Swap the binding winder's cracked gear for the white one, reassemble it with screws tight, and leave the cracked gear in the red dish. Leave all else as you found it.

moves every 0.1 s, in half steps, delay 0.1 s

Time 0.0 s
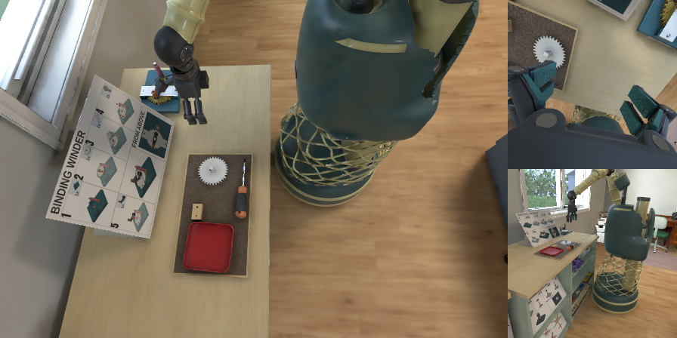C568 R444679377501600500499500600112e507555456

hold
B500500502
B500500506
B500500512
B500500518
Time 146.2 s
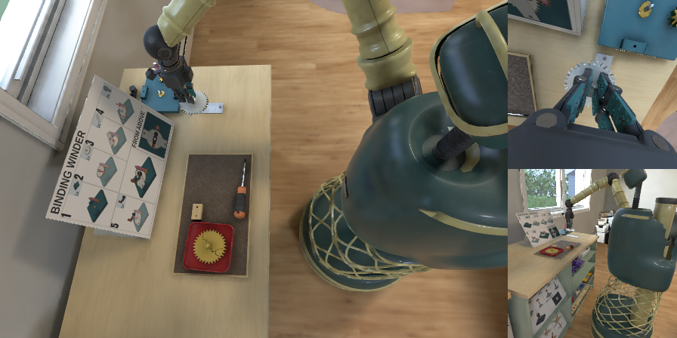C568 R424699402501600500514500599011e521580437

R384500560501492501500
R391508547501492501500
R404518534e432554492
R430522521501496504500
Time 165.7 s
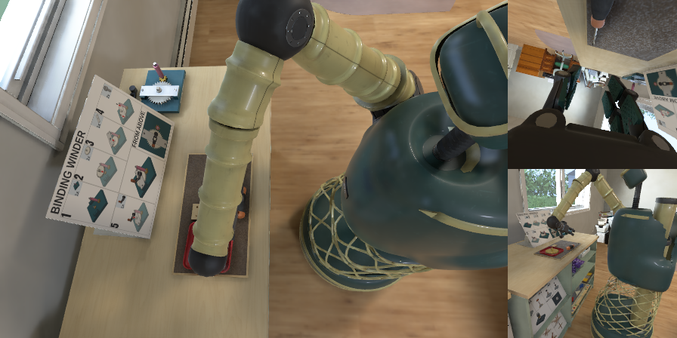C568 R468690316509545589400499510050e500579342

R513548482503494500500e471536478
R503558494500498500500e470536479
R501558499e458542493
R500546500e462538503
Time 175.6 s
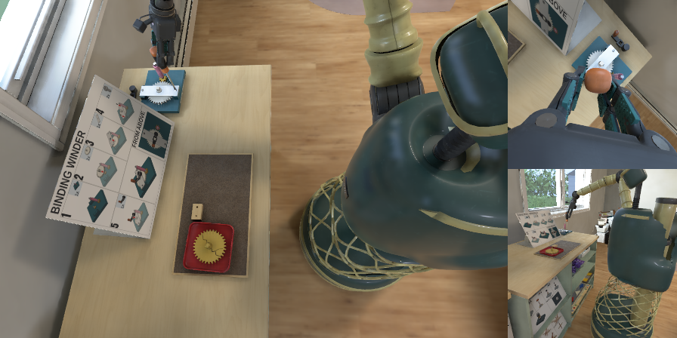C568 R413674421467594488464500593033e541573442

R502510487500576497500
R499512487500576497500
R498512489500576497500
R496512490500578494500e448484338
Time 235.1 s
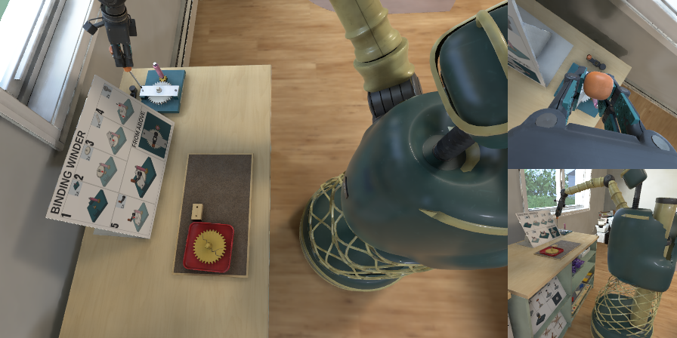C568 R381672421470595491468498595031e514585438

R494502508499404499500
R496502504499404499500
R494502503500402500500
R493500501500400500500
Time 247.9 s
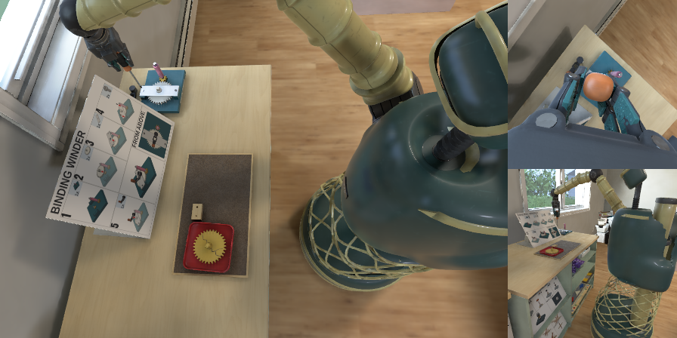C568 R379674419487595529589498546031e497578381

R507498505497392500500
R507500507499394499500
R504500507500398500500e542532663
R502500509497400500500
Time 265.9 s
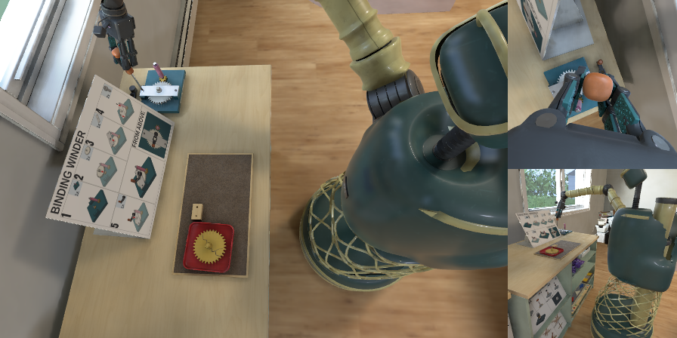C568 R380677422478594475423499564031e510602453

R497502500500486497500
R499502499500488497500
hold
hold
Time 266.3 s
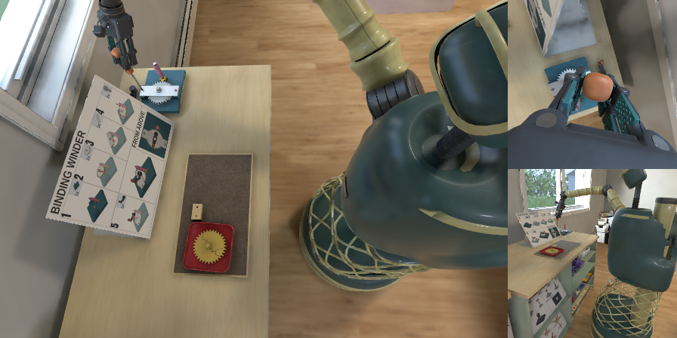C568 R379677423481595474419500559031e509603453

hold
R502504496499540499500
R503506494500576500500
R506506495501556499500
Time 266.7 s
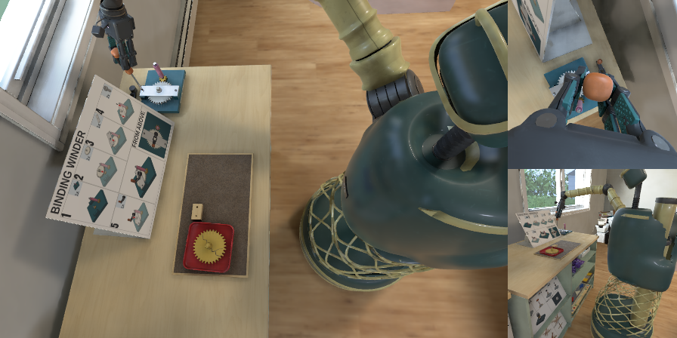C568 R379677422478594476426500568031e510601452

R501506499500522497500
R500506503497508497500
hold
hold
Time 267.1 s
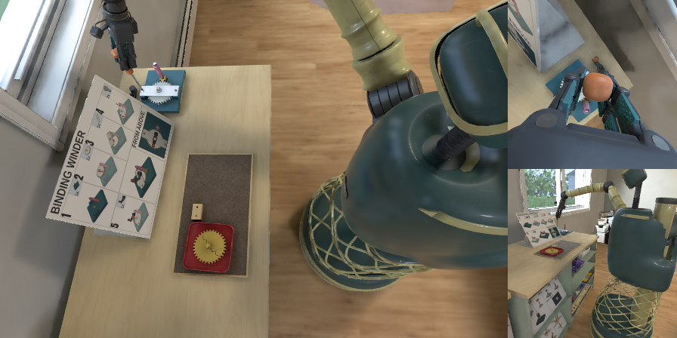C568 R380677422473594481444500583031e512595448

R500504500501496499500
R499502501501486499500
hold
R499502499501496499500
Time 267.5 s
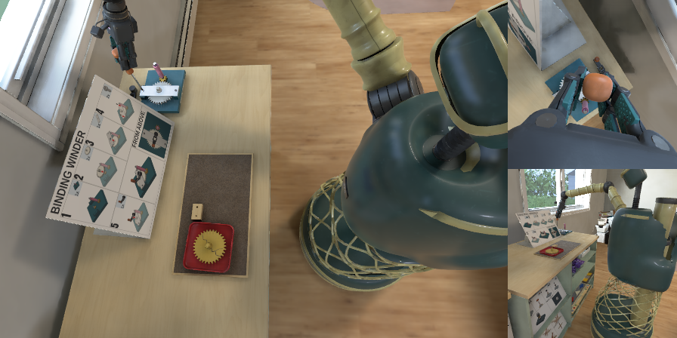C568 R380677422474595480439500579031e512596449

hold
R500502500
R500500500
R500484500
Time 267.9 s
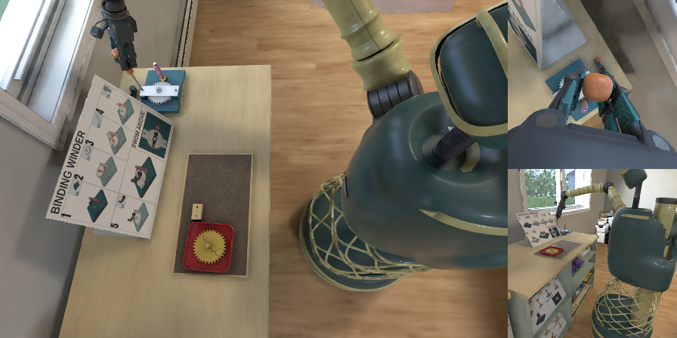C568 R380677422475595480439500579031e511596449

R500464497
R506446495500498500500
R512444492500496500500
R522464485500492500500e520492506
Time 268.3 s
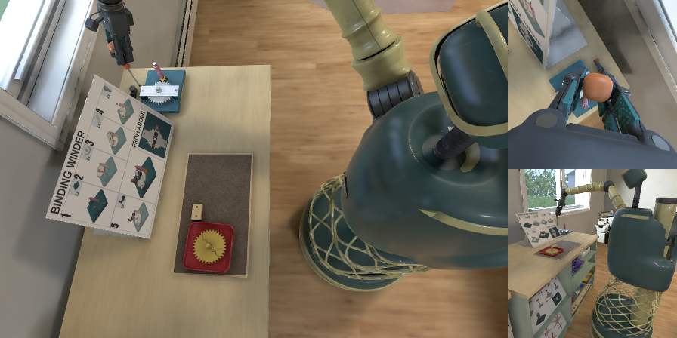C568 R381669422475595480438500578031e513594448

R534486474500488500500e525496515
R548498464500482500500
R561498454500478500500
R571498448500474500500
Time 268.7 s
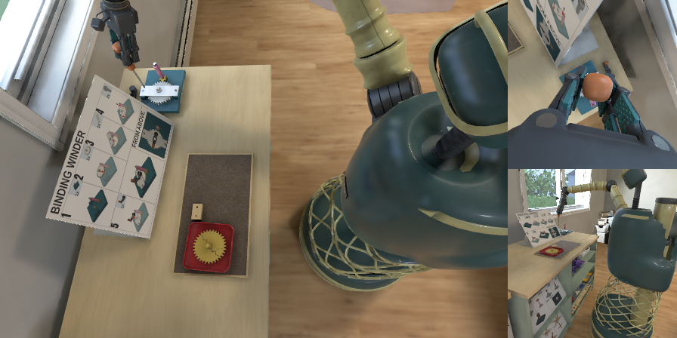C568 R387666417476595478431500573031e518592450

R577498442499468499500
R579500441500464497500
R580500440501460499500e531506528
R578498431506460495500
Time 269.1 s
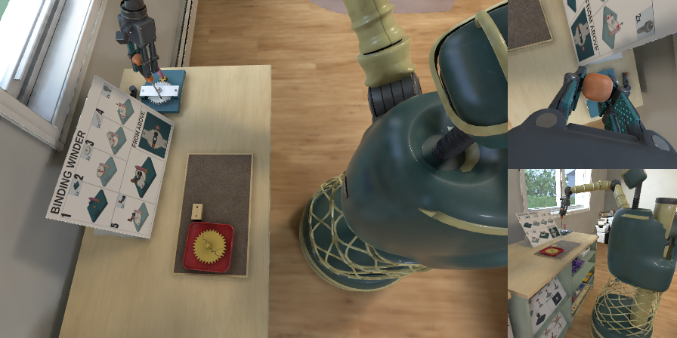C568 R406666403483595473414499552031e528590455

R575500422514462492500
R571502399527464488500
R571504383539468486500e474436404
R574512371549472488500e453458408
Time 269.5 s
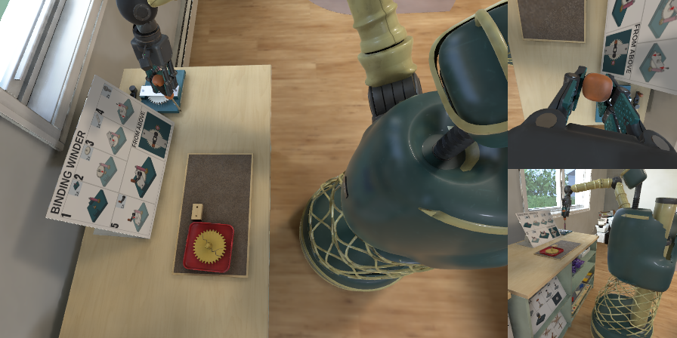C568 R422667384495599485403499526031e530585451

R576522370553478489500e429490424
R571528383550484492500e416510430
R567530392546490493500e427494407
R565530399543494493500e447468369
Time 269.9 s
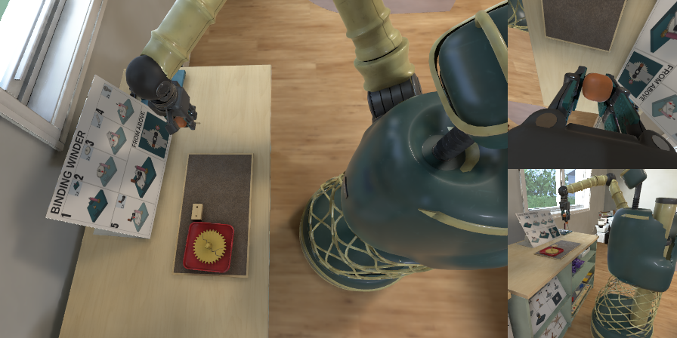C568 R438671358501597522401499510031e517580433

R560532403541496495500e461460346
R557536409541498497500e468468339
R559542416541500497500e470480335
R561546419541500495500e473492329
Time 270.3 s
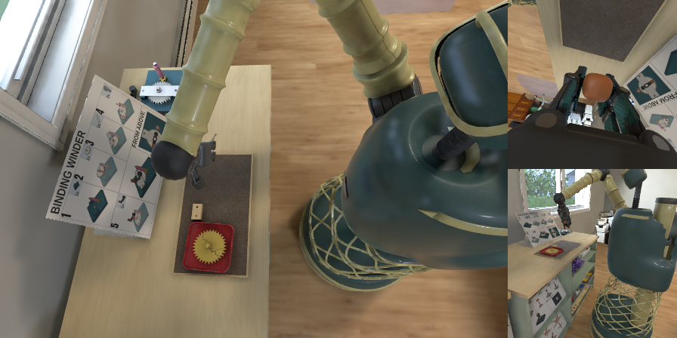C568 R450678339503587549400499507031e508573401

R558548422543500496500e474508331
R552552430543502496500e453538355
R546554438543502496500e437564379
R539558451538500497500e446566389
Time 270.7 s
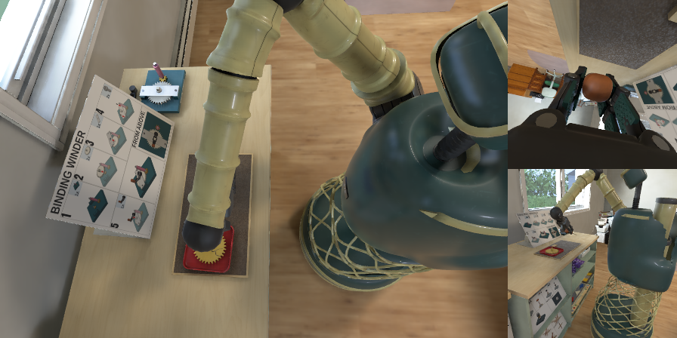C568 R464690321506563577400500508031e500575365

R534560460534500499500e466558390
R525556474523500498500e476546416
R512552489511500498500e481538450
R503552497e480532472
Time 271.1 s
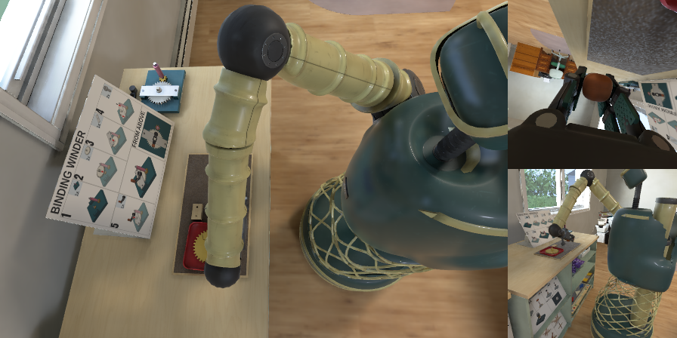C568 R471703313506545589400500507031e491588342

R500550500e480530481
R500546500e482528484
R500538500e486524488
R500526500e490516493
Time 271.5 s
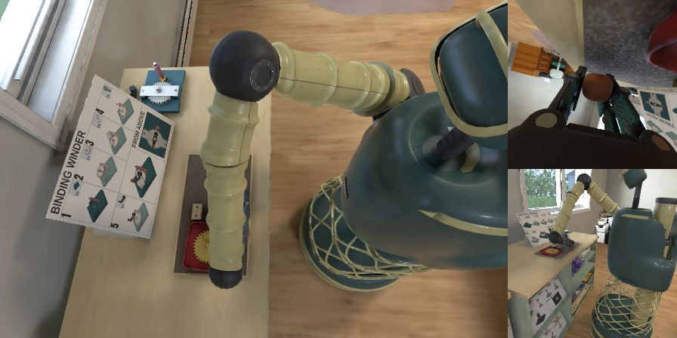C568 R471714313507544589400500508031e487595337

R500514500e495510494
R500506500e497504497
Re499502499
hold
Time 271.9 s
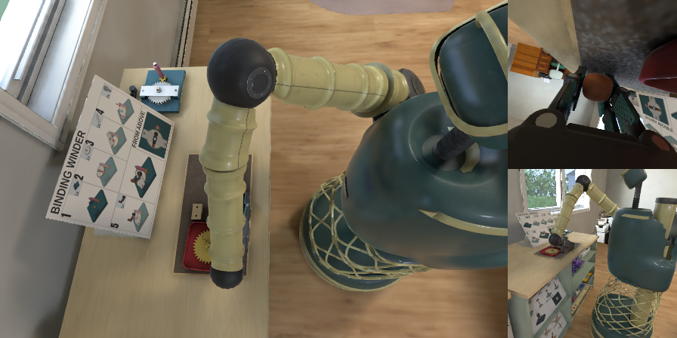C568 R471717313507544589400500508031e485597336

hold
hold
hold
R499502501
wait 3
R501500501500500500519
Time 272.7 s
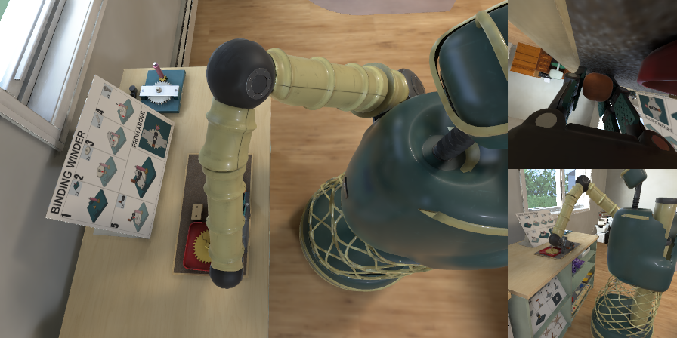C568 R471717313507544589400500508031e485598336

hold
hold
hold
hold
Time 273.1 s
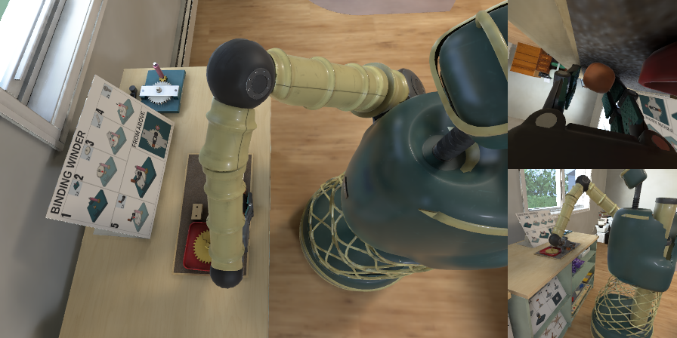C568 R471717313507544590400500508050e485598336

hold
R501482499
R501460499500500500490
R500430500e526458525
R500414503e531450537
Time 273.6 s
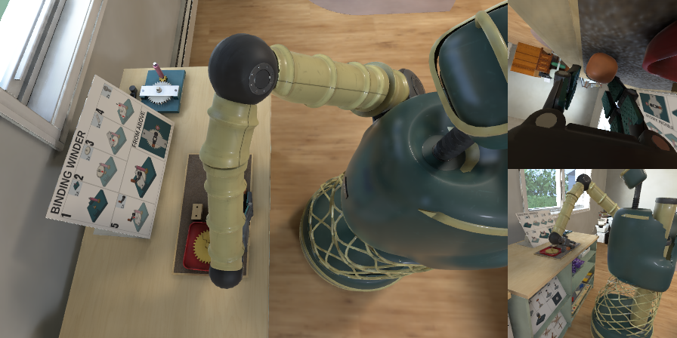C568 R471714313507544589400500508049e487595337

R502426520499500501500e531452545
R505450541497500500500e523458555
R505474577494500500500e518462576
R504492608490500501500e540446572
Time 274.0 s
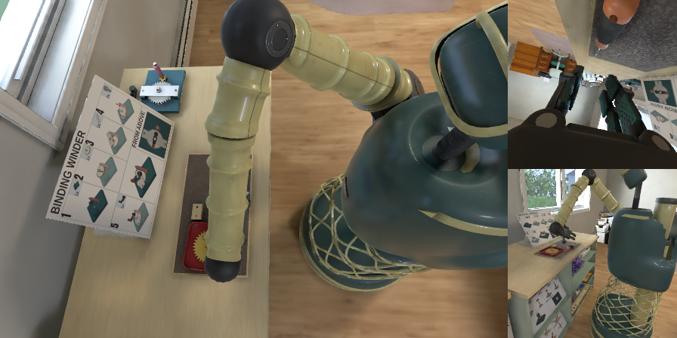C568 R471697318506546589400500507040e493584347

R502500635487500501500e546444591
R498498646484500501500e534458632
R488500647479500501500e529472661
R480502641474500502500e534484670
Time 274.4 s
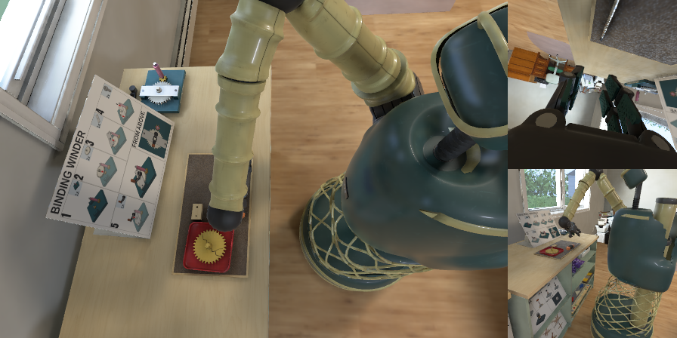C568 R471696345506554584400500507040e501574369

R472500629474500502500e540496670
R465500622473500503500e544508669
R456502614473500503500e549520662
R448500608473498503500e549530651
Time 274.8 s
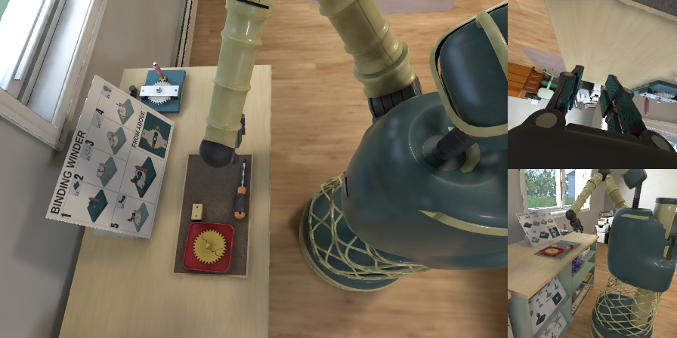C568 R466697375505570572400500507040e509573407

R438500598474498502500e544538636
R431500591473498503500e538546620
R422500580473498503500e531552605
R415500573473498503500e519554589
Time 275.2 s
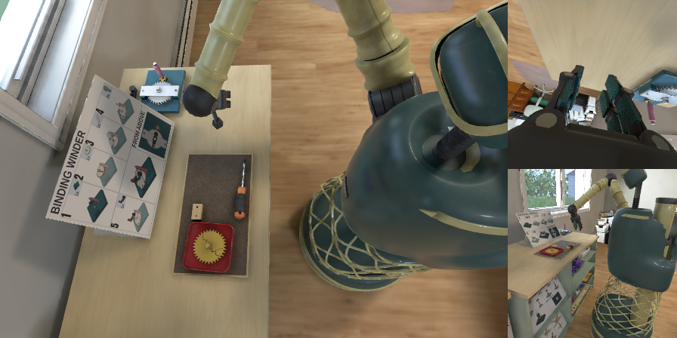C568 R453697397504583555400500507040e519581437

R405500566473500503500e506556571
R396500558473500503500e492556556
R388500549473498503500e477556540
R381500542473498503500e464556525
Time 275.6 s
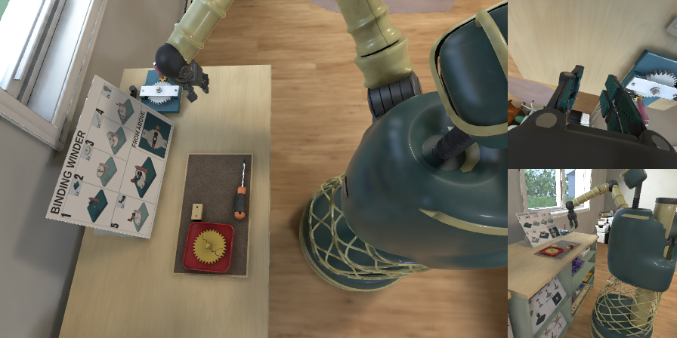C568 R433697411503593536400501507040e521593454

R371500532473498503500e449556509
R365500524476500503500e437556493
R356498515479500503500e422556474
R351498507480500505500e410556458
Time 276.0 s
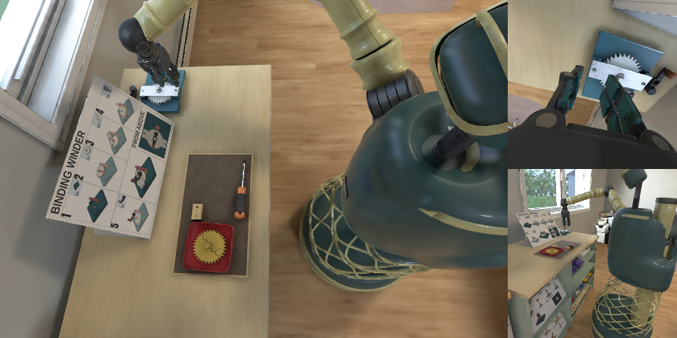C568 R405698419502599517400501506040e510606456

R351500498483500505500e403556442
R360502493487498504500e402560432
R387512490491498502500
R423526490494500503500
